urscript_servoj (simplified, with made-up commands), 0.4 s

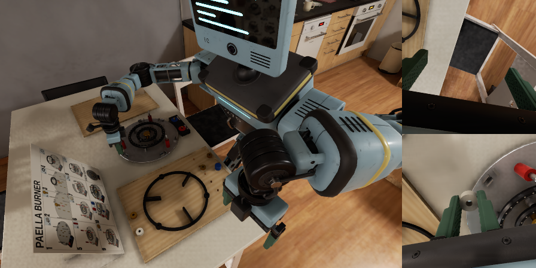R joints 112 48 -82 92 84 -92 -117, 562 -294 106, 1 0 -100, -35 -94 0, 23. L joints 7 134 37 99 130 -88 32, 465 336 354, 0 0 -100, 0 100 0, 110. Torso joints 356. Base. Camera 666 440 815, -44 -57 -70, -79 62 -1
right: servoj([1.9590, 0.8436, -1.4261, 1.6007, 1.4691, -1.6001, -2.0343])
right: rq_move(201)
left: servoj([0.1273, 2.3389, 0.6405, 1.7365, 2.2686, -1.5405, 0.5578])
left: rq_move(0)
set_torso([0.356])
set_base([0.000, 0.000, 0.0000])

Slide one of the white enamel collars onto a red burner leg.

right: servoj([1.9904, 1.0599, -1.4272, 1.6674, 1.5153, -1.6142, -2.1802])
right: rq_move(255)
left: servoj([0.1289, 2.3396, 0.6411, 1.7334, 2.2691, -1.5431, 0.5561])
set_torso([0.355])
